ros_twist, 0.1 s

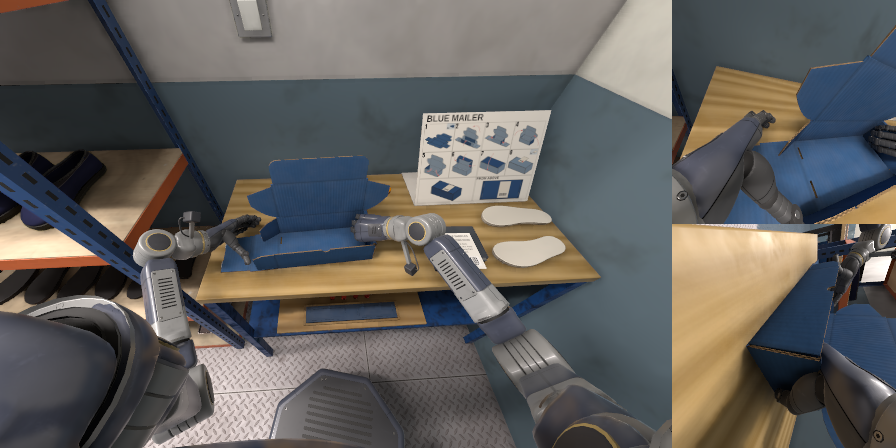R 563 -1 22, 69 11 -72, -23 97 -8, 6, tips 13 36 124, 21 57 124, 4 57 125, -13 56 121, -28 56 110. L 449 305 51, 14 -79 -59, -95 -27 15, 96, tips 14 37 105, 21 -130 107, 4 -130 108, -13 -130 105, -30 -123 86. Base. Camera 104 15 590, 63 11 -77, 17 -99 0

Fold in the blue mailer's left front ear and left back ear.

right_twist: {linear: {x: 0.000, y: 0.000, z: 0.000}, angular: {x: 0.00, y: 0.00, z: 0.00}}
right_gripper: {position: 0.000}
right_thumb: {thumb_x: 0.000, thumb_y: 0.000, thumb_z: 0.000}
right_index: {index_x: 0.000, index_y: 0.000, index_z: 0.000}
right_middle: {middle_x: 0.000, middle_y: 0.000, middle_z: 0.000}
right_ring: {ring_x: 0.000, ring_y: 0.000, ring_z: 0.000}
right_little: {little_x: 0.000, little_y: 0.000, little_z: 0.000}
left_twist: {linear: {x: 0.002, y: -0.034, z: -0.036}, angular: {x: 0.44, y: -0.29, z: -0.06}}
left_gripper: {position: 0.096}
left_thumb: {thumb_x: 0.000, thumb_y: 0.000, thumb_z: 0.000}
left_index: {index_x: 0.000, index_y: 0.000, index_z: 0.000}
left_middle: {middle_x: 0.000, middle_y: 0.000, middle_z: 0.000}
left_ring: {ring_x: 0.000, ring_y: 0.000, ring_z: 0.000}
left_little: {little_x: 0.000, little_y: 0.000, little_z: 0.000}
cmd_vel: {linear: {x: 0.000, y: 0.000}, angular: {z: 0.00}}
